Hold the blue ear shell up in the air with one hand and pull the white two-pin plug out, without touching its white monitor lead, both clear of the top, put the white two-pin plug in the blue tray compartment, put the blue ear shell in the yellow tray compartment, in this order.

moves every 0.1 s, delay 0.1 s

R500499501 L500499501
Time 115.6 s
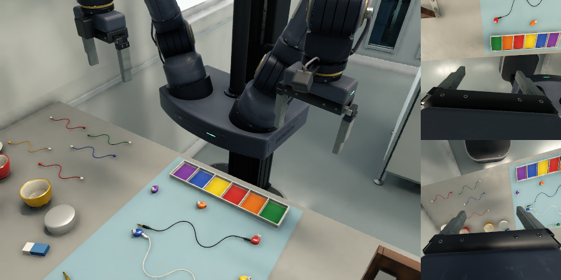C538 R446580414500600500576500435110e452523492 L547593373500600500424500565110e573521446

R501500502501501499500 L496501501500498500500
R501502503501502498487 L490504500499494500486
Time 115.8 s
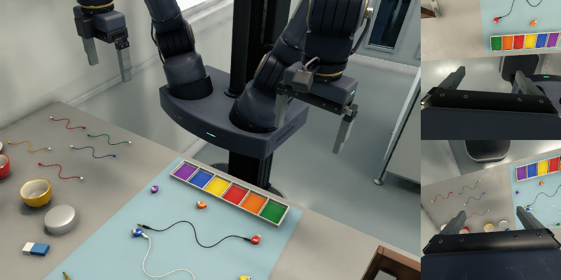C538 R446580413500600500576500435110e452523492 L547593373500600500424500564110e573521446

R502504503503503495500 L479508497498488499500
R504506504505505492476 L467512495497481499481
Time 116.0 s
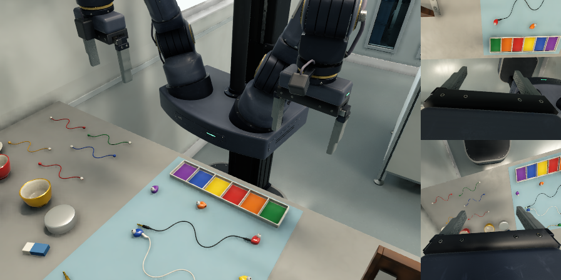C538 R447580414502600501575499434102e452523491 L544594373500600499420501560096e573521445

R505508504507507490500 L458517493497476499500
R506510505507507489488 L453519492497473499488
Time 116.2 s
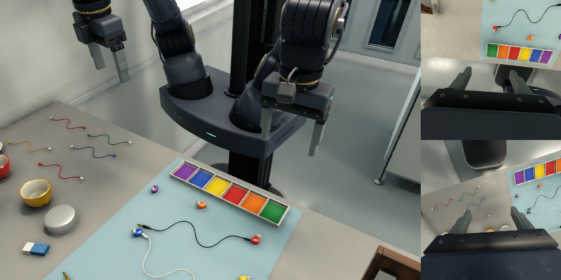C538 R448582414509599506572498431085e451524490 L536597371502600498412503547082e572521441

R506510506508507488500 L451520492496472499500
R507509506508508488488 L449521492496471499488
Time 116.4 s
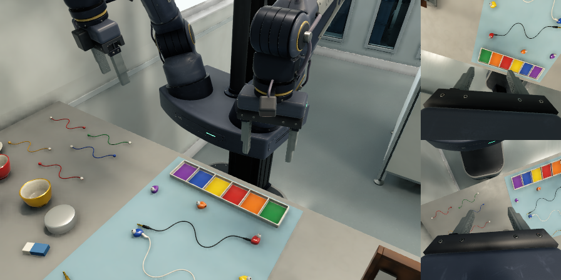C538 R449585416520597512567496426073e449526486 L523603368504600495403505523070e567522431

R507509505508508488500 L450521492496470500500
R507509505508508488489 L450520492496470500487
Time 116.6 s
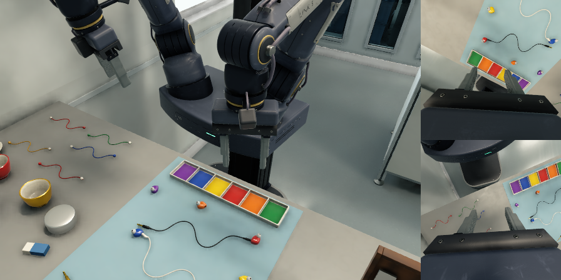C538 R450586416526595515563495423061e448527485 L515606367506600494400506507058e564523427

R506509505508508487500 L450520492496470499500
R506509505508509487488 L448521492496470499488
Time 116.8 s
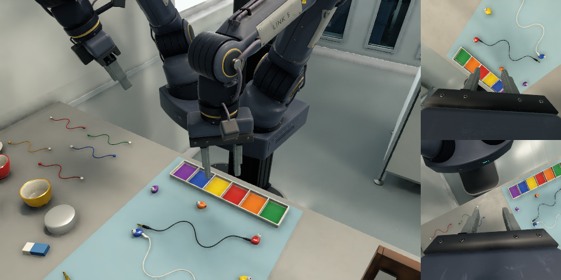C538 R452588417536591519558494419049e446528483 L505611365507599493401506486045e558524419

R506509505508509488500 L449521492496470499500
R507509505508508488488 L449521492496470499495
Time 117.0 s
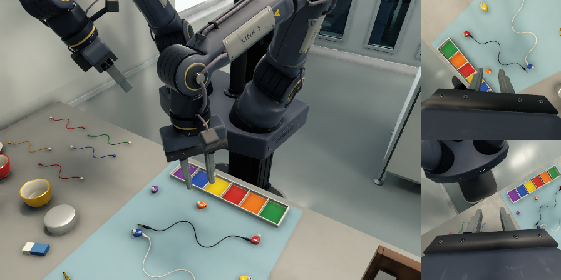C538 R453590418545586522552494415037e444530481 L494615363510599493407507465033e549527412

R507509505508508488500 L451522492496471499500
R506508504508508488489 L451524493496471499500
